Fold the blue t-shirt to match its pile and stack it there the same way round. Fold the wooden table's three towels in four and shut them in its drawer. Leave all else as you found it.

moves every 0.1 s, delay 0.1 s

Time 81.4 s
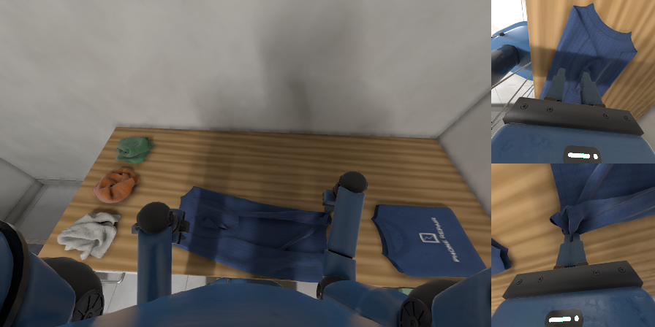C554 R582698329500600502403499525004e556657254 L443678302500599515506485599032e445654221 E503554

R504495508502517501500
R504496508501517501500
R504497508501518500500
R505498508501518500500
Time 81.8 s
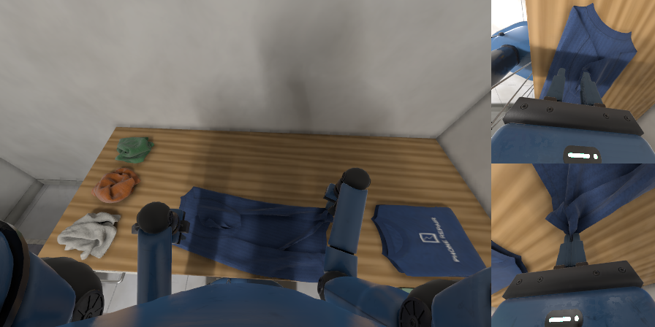C554 R583696332499600504413497550004e557657257 L443678302500599515506485599032e445654221 E503554

R504499508501517501500
R504499508500518501500
R504500509500518501500
R504501509500518501500
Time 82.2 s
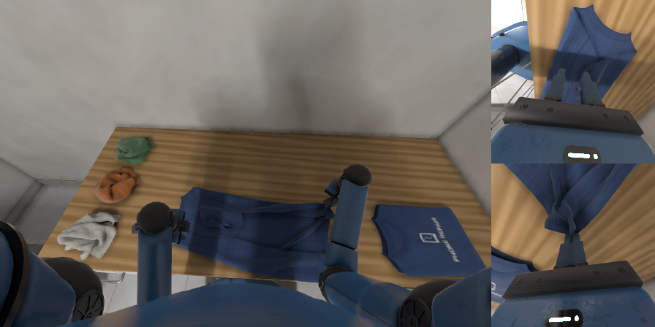C554 R585695336500600505430496572004e559656260 L443678302500599515506485599032e445654221 E503554

R504502510500517501500
R505502510500517501500
R505503510500518501500
R504503511501518500500
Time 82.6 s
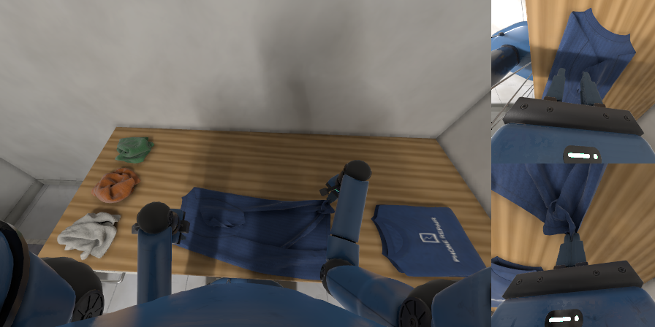C554 R587696340499600505452496587004e560655264 L443678302500599515506485599032e445654221 E503554

R504504512501518500500
R504504512500518501500
R504504513500517501500
R503505513500517501500
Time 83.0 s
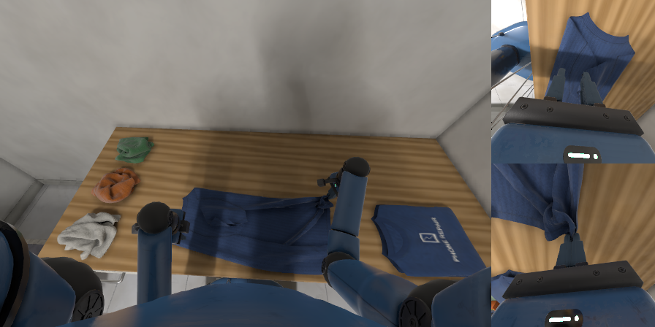C554 R589698345500600505478495597004e562653268 L443678302500599515506485599032e445654221 E503554

R503507513499518501500
R503509514498518501500
R503510514498516500500
R502510513498514500500
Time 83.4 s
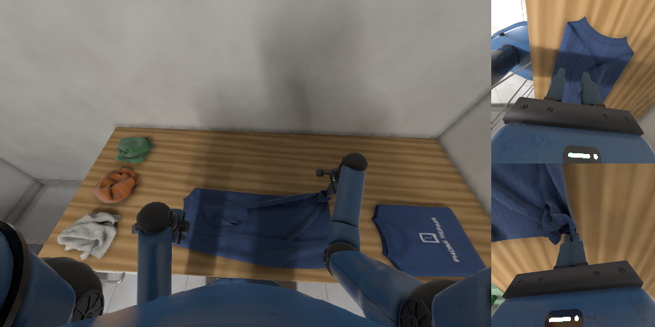C554 R590701351499600503505497600004e564651275 L443678302500599515506485599032e445654221 E503554

R502508510498512500500
R502505508499509500500
hold
R500500501500501500500
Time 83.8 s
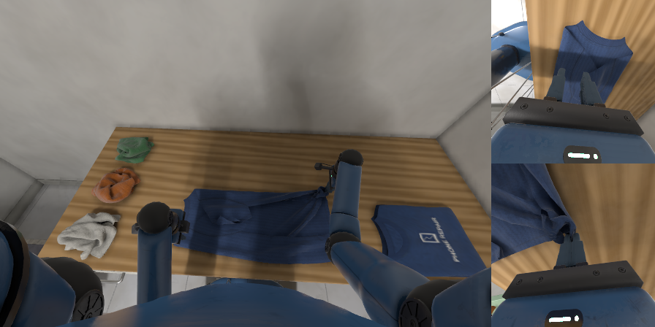C554 R591705356500600500523500597004e565648280 L443678302500599515506485599032e445654221 E503554

hold
hold
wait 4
L508500503500500499500
R500500500500501500500 L516501506500501498497
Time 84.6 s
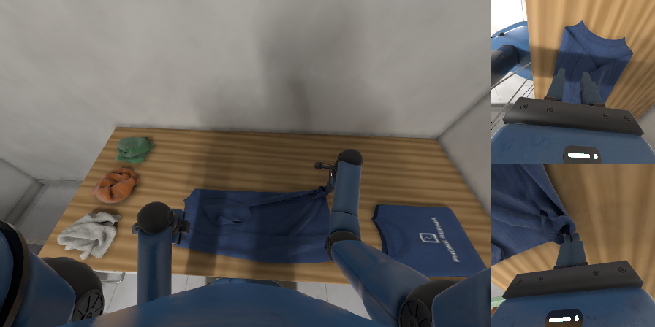C554 R591705356500600500523500597003e565648281 L443678302500599515506485599032e445654221 E503554

L523503509500501496500
L529505512500500495500
L533505514500500495500
L536505515500501494500
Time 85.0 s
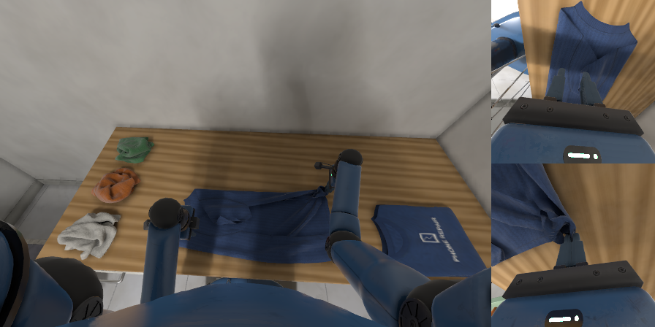C554 R591705356500600500524500597003e565648281 L453680306505599515505485599032e441655225 E503554

L537506515500501494493
L537506515500500495490
L536506516500500495500
L536506516500501494497
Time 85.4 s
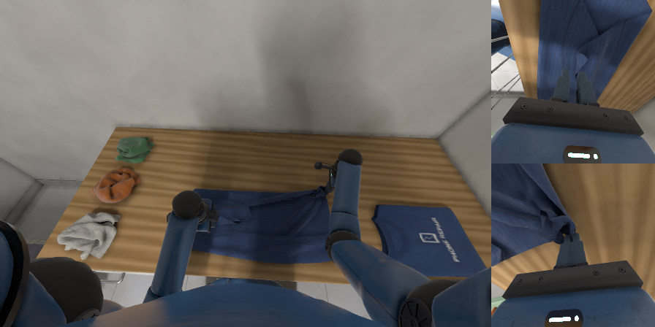C554 R591705356500600500524500597003e565648281 L469682313513598515505485599019e440657234 E503554

L536507516500501494500
L535507516500500495496
L535507516499500496500
L535507517500500496500
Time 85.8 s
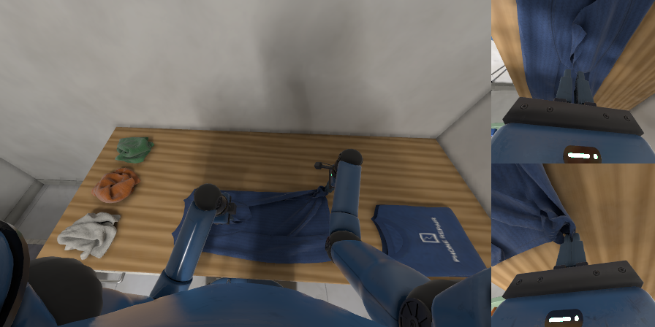C554 R591705356500600500524500597003e565648281 L485685320520597514504485599012e442658244 E503554

L534507517500501495500
L534508516500501495496
L534508516500500496500
L534508517500500496500
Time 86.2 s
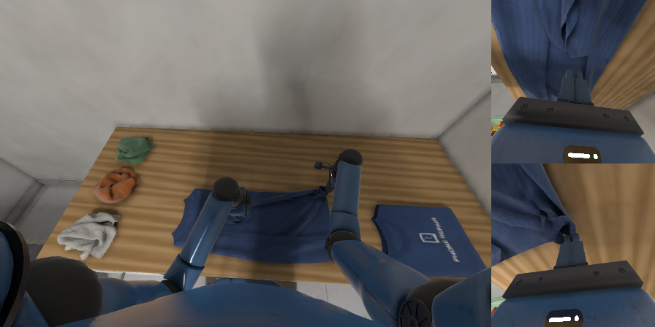C554 R591705356500600500524500597003e565648280 L501689327526596513504485599005e447658253 E503554

L534508517500500496500
L534508517500500497500
L534509517499500497500
L533509517498501497504
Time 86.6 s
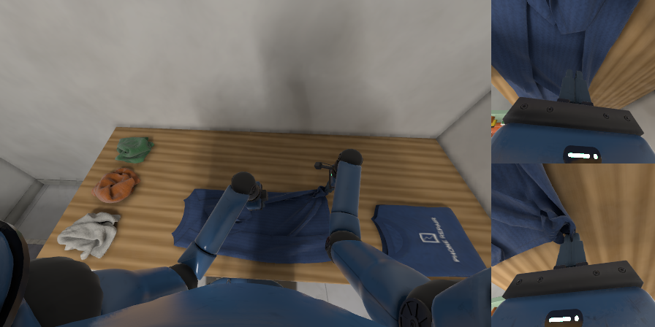C554 R591705356500600500524500597003e565648281 L516693335531594513503486599005e454656263 E503554

L532510517497501497504
L532510517496501497495
L533511517495501497500
L532511517495501498500
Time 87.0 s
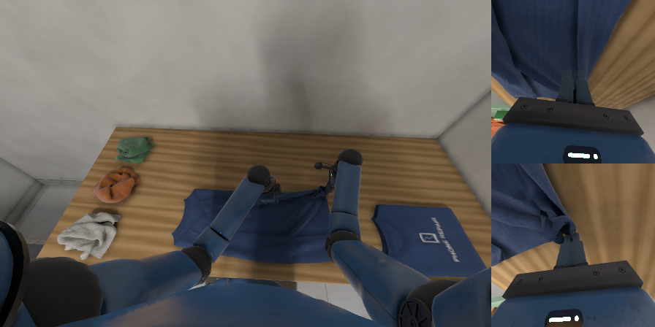C554 R591705356500600500524500597003e565648281 L531698342535593508504490599008e463652274 E503554

L530510516496501498500
L527509515496501498500
L521508511
L515506508498500499500
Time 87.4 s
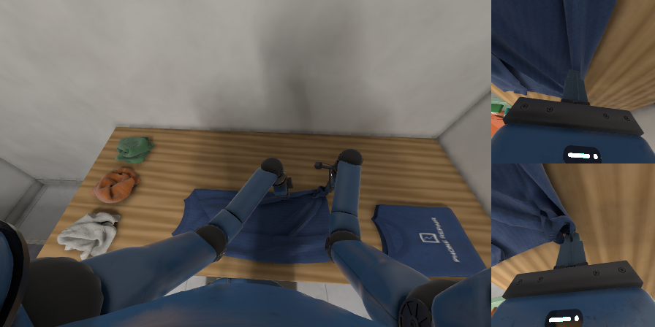C554 R591705356500600500524500597003e565648280 L544702349538593500506498600000e473644286 E503554

L508505504
L503505502
L501508501
L502510500
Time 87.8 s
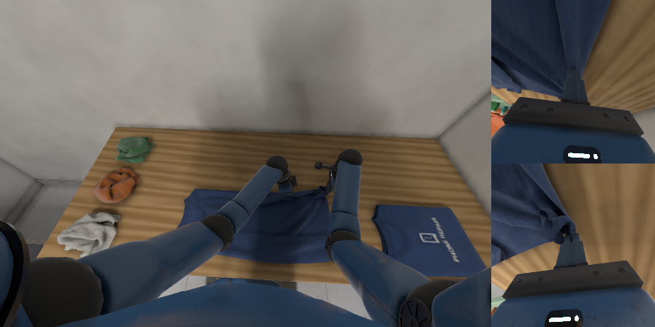C554 R591705356500600500524500597003e565648280 L549705351538592498506500600000e477640290 E503554

L503512500
L503512501
L503512501
L503511501
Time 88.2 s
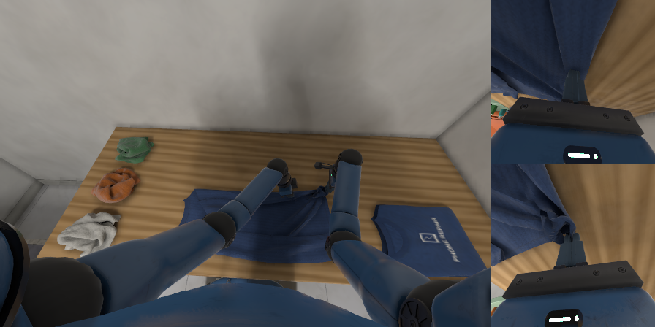C554 R591705356500600500524500597003e565648281 L550710352539592498506500600000e479639292 E503554

L502509500
L501505500
L500503500
hold
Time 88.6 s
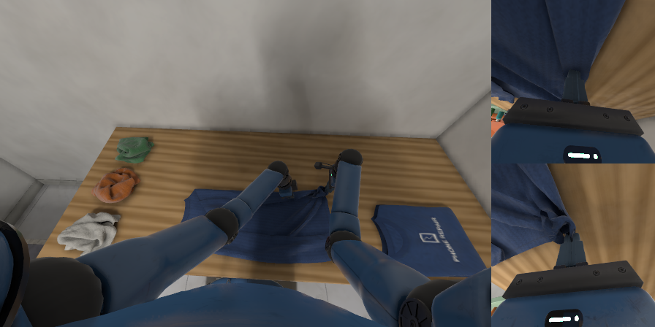C554 R591705356500600500524500597003e565648281 L551714352539592498506499600000e481637293 E503554

hold
hold
hold
L500502499
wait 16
R501498500
R503497501
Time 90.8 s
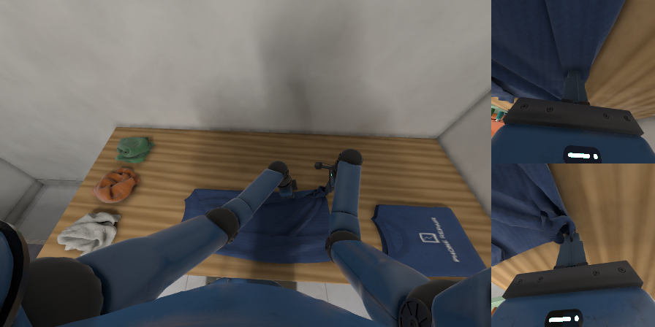C554 R591705356500600500524500597003e565648281 L551714352539592498506499600000e481637293 E503554

R505496501
R506494501 L500503500
R507493502
R507493502 L500503499
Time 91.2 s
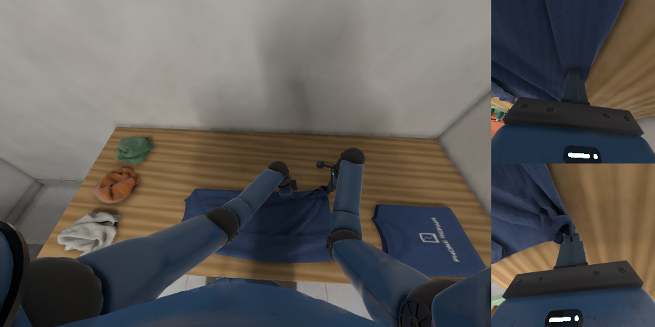C554 R593703356500600500524500597004e566648281 L551714352539592498506499600000e481636294 E503554

R507493502
R508493502 L499504499
R507495501
R505496501
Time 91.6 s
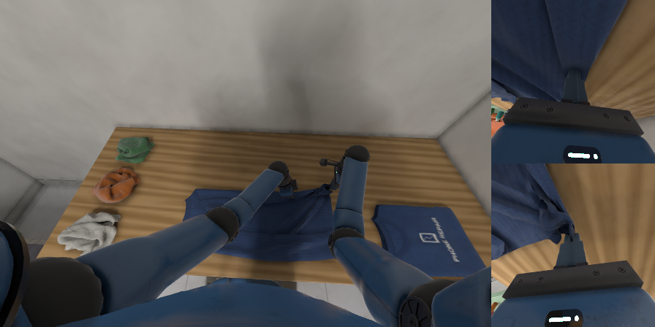C554 R596700357499600500524500597004e568647283 L552714353539592499506499600000e481636294 E503554

hold
hold
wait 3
L498503498
R499502500500499499500 L497498497499500500500
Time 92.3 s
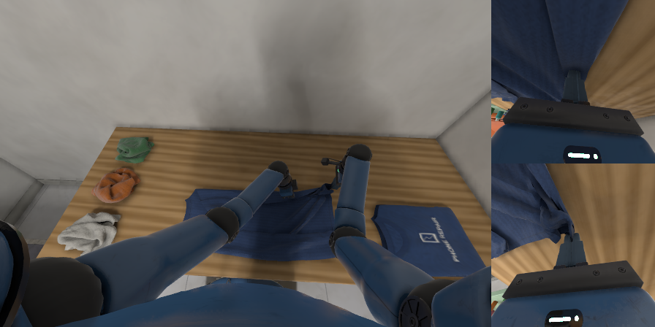C554 R597700357499600500524500597004e568646283 L552714353539592499506499600000e481636294 E503554

R495505499500498499500 L496491497499500499500
R490507498500498500500 L497483496500500498500
R488508497500497500500 L498480495500500497500
R491506498500496500500 L499486492500500496500
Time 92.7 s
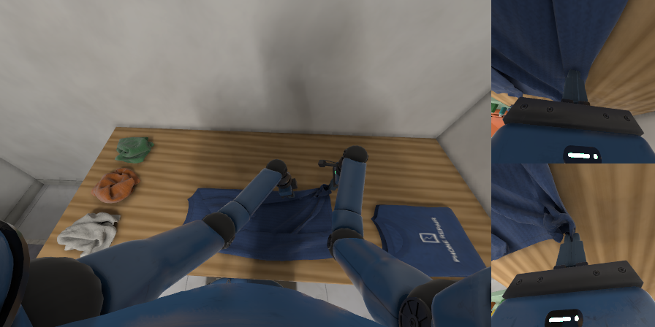C554 R594702356500600500521500598003e567647282 L550709351541591498505499600000e478639291 E503554

R495503499500497500500 L501494490500500495500
R498501500500497500500 L503498487499501495500
R499501500500497500500 L505499485499501494500
R499501500500497500500 L506500482500500494500
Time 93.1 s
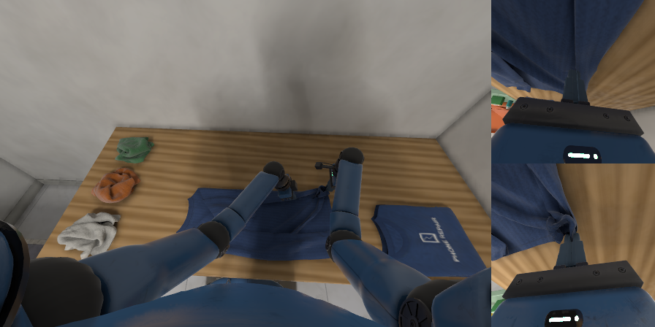C554 R592703356500600500516500599003e566648281 L551706346548588497506500600000e474644286 E503554

R499501499500497500500 L507499479500500494500
R500500499500497500500 L509499476500500494500
L511499474500500494500
R500500500500498500500 L513499471499500493500
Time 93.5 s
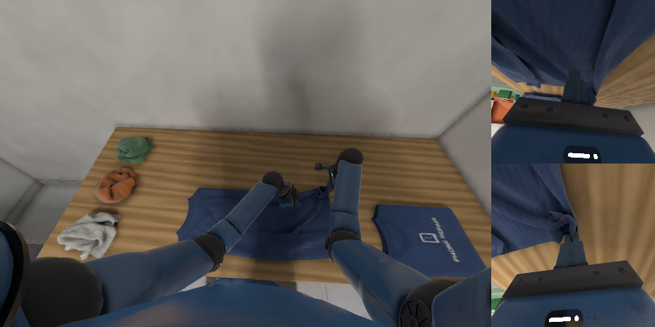C554 R592704356500600500512500599003e566648281 L555706337555583497506499600000e471648279 E503554

R499500500 L514499470499500492500
R499500500500499500500 L514499469499500493500
R500500500500499500500 L514499471500500494500
L513499475500500494500
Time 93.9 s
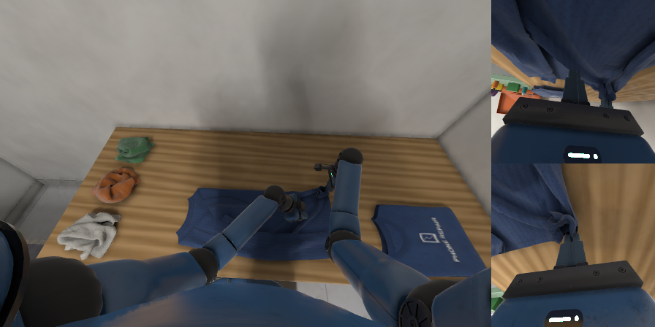C554 R591704356500600500510500600003e565648281 L561706323564577497506500600000e467652270 E503554

L510500481500500496500
L506501489500500498500
L504503495
L504506498
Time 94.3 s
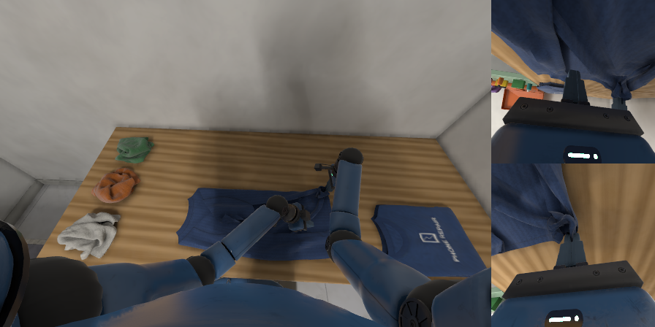C554 R592704356500600500510500600003e565648281 L564706316568574497506499600000e465654266 E503554

L506507497
L506508496
L507508496
L507509496
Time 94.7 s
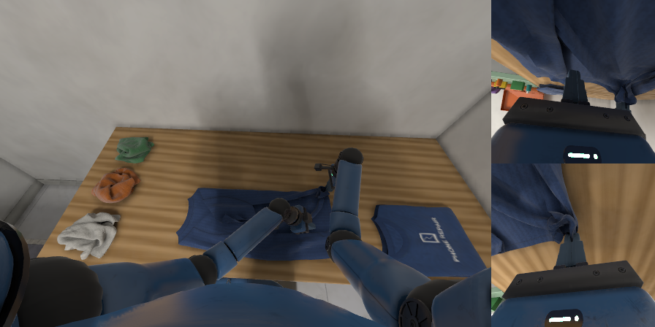C554 R592704356500600500510500600003e565648281 L567709315568574497506499600000e466653266 E503554

L506508496
L506508496
L506508497
L505506497
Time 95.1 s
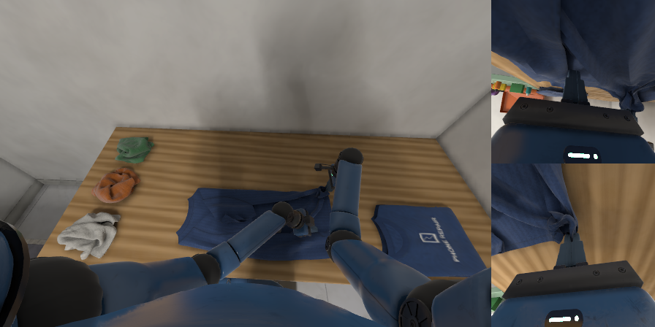C554 R592704356500600500510500600003e565648281 L570713313568574497506499600000e469653267 E503554

L503504498
L501505498
R500500500
R500500500
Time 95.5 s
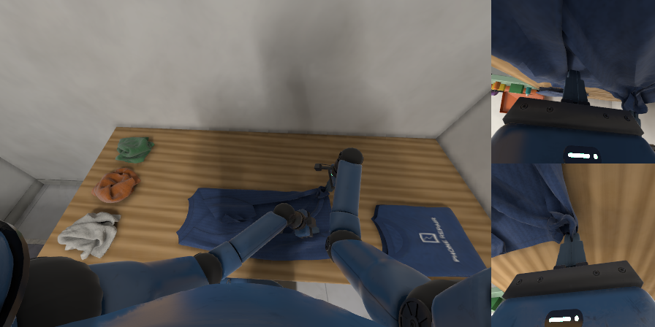C554 R592704356500600500510500600003e566648281 L572714313568573497505499600000e470652268 E503554

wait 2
R501500502501499501500
R502500505502499500500
R503500508503500500500
R503501511503500500500
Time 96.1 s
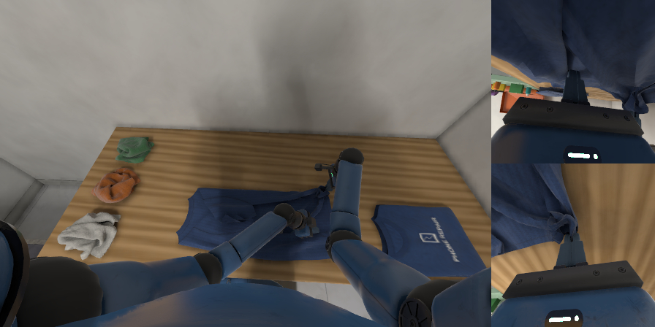C554 R592704357500600501509499600003e566648281 L572714313568573497505499600000e470652267 E503554

R504501512504500500500
R503500512505500500500
R503500512504500500500
R504500512504500499500
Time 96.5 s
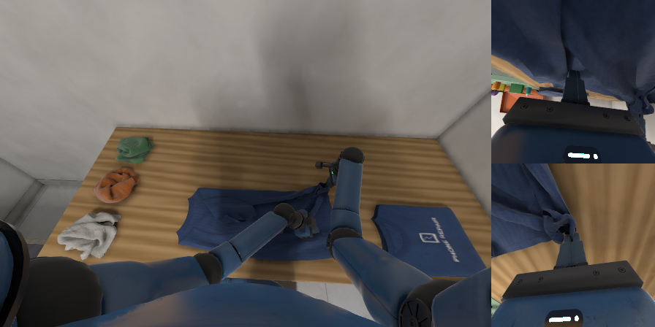C554 R593704362500600507509493599003e567647282 L572714313568573497505499600000e470652267 E503554

R504500512504500499500
R503501511504500500500
R503500509504500500500
R502500507503500500500
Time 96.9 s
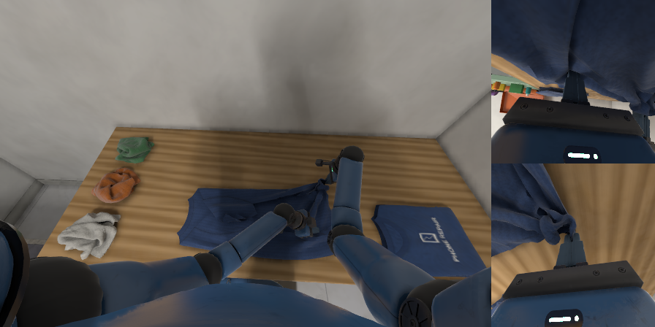C554 R594704367500599512509488599004e567646284 L572714313568573497505499600000e470652267 E503554

R501500504
hold
hold
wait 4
R501505501
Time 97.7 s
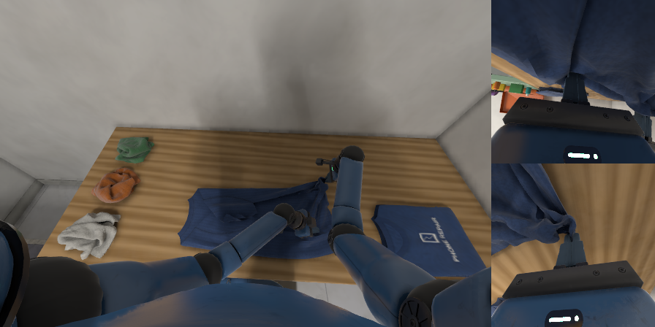C554 R595704369500599515509485598004e568646285 L572714313568573497505499600000e470652267 E503554

R501510502
R501511502
R501510502500500500540
R501507502500500500540
